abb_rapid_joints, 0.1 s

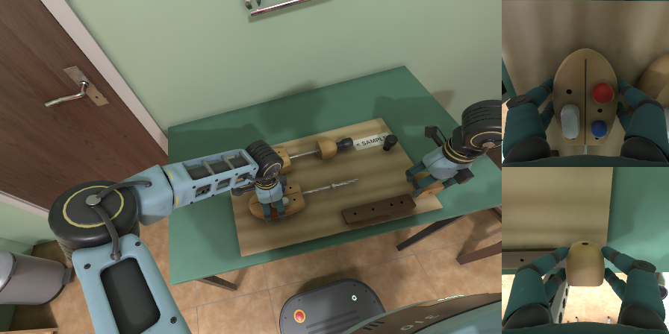R joints 90 82 -110 133 -104 75 -32, 338 -288 77, 0 0 -100, -9 -100 0, 43, tips 19 -30 130, 19 29 131, -19 33 131, -19 -34 131. L joints 97 29 -121 102 -90 62 67, 437 103 38, 0 0 -100, 100 -8 0, 79, tips 19 47 131, 19 -48 132, -19 -50 131, -19 51 131. Torso joints 662. Base. Camera 166 136 677, 53 -1 -85, -27 -95 -15
T_ROB_R: MoveAbsJ [90.0,82.0,-109.8,132.9,-104.0,75.3,-32.3], vmax, fine, tool0;
T_ROB_R: g_MoveTo 42.6;
T_ROB_R: Set_thumb [18.9,-29.8,130.3];
T_ROB_R: Set_index [18.6,29.0,130.6];
T_ROB_R: Set_middle [-18.6,32.7,131.1];
T_ROB_R: Set_ring [-18.6,-33.8,131.1];
T_ROB_L: MoveAbsJ [96.6,28.7,-121.2,101.7,-90.0,61.5,67.1], vmax, fine, tool0;
T_ROB_L: g_MoveTo 78.6;
T_ROB_L: Set_thumb [18.6,47.3,131.2];
T_ROB_L: Set_index [18.6,-47.5,132.0];
T_ROB_L: Set_middle [-18.6,-50.5,131.4];
T_ROB_L: Set_ring [-18.6,50.8,131.3];
Set_torso [662.2];
Set_base [0.0,0.0,0.0];

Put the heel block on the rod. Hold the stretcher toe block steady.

T_ROB_R: MoveAbsJ [92.9,75.8,-111.9,130.3,-102.3,74.9,-11.3], vmax, fine, tool0;
T_ROB_R: g_MoveTo 27.9;
T_ROB_R: Set_thumb [18.6,-19.5,128.4];
T_ROB_R: Set_index [18.6,11.3,126.3];
T_ROB_R: Set_middle [-18.6,10.0,125.4];
T_ROB_R: Set_ring [-18.6,-9.9,125.3];
T_ROB_L: MoveAbsJ [96.5,28.7,-121.3,101.7,-90.1,61.5,67.2], vmax, fine, tool0;
T_ROB_L: g_MoveTo 63.6;
T_ROB_L: Set_thumb [18.6,33.1,131.3];
T_ROB_L: Set_index [18.6,-24.1,131.4];
T_ROB_L: Set_middle [-18.6,-23.3,131.0];
T_ROB_L: Set_ring [-18.6,23.5,131.1];
Set_base [-0.1,-0.2,0.0];
